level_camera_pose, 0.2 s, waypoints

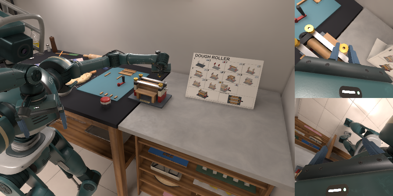R -353 440 507, 0 100 -1, -93 -1 -38, 110. L 80 507 1113, -1 72 69, 100 1 1, 27. Base. Camera 1573, 0 52 85, 100 0 0
R412610377500600499407499462110 L520627528499572569600501501027 B500500500

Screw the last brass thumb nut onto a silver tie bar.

L526626522498572569600500503000
